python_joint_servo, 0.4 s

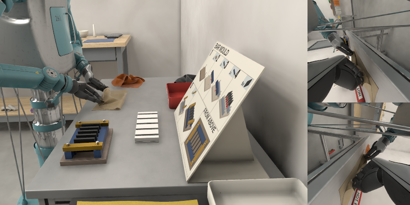R joints -23 45 -40 122 -36 -13 -15, 275 -134 28, 82 0 -57, 2 100 3, 0, tips 16 39 124, 21 49 125, 8 50 125. L joints 4 37 -74 119 -46 -37 0, 278 33 28, 81 0 -58, -2 100 -3, 0, tips 16 -46 121, 20 -58 125, 5 -54 124. Torso joints 372. Base. Camera 501 -1175 383, 0 94 -34, 100 -1 -3
right.servo_j([-0.401, 0.783, -0.695, 2.137, -0.624, -0.234, -0.259])
right.gripper.move(0.000)
right.move_thumb(0.016, 0.039, 0.124)
right.move_index(0.021, 0.049, 0.125)
right.move_middle(0.008, 0.050, 0.125)
left.servo_j([0.069, 0.649, -1.284, 2.069, -0.796, -0.643, -0.006])
left.gripper.move(0.000)
left.move_thumb(0.016, -0.046, 0.121)
left.move_index(0.020, -0.058, 0.125)
left.move_middle(0.005, -0.054, 0.124)
torso.move(0.372)
base.move(0.000, 0.000, 0.000)

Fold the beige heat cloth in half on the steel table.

right.servo_j([-0.459, 0.737, -0.639, 2.112, -0.681, -0.181, -0.259])
right.move_thumb(0.019, 0.072, 0.108)
right.move_index(0.019, 0.027, 0.113)
right.move_middle(0.005, 0.040, 0.120)
left.servo_j([0.035, 0.643, -1.271, 2.048, -0.873, -0.624, 0.025])
left.move_thumb(0.019, -0.067, 0.110)
left.move_index(0.019, -0.038, 0.116)
left.move_middle(0.005, -0.047, 0.120)
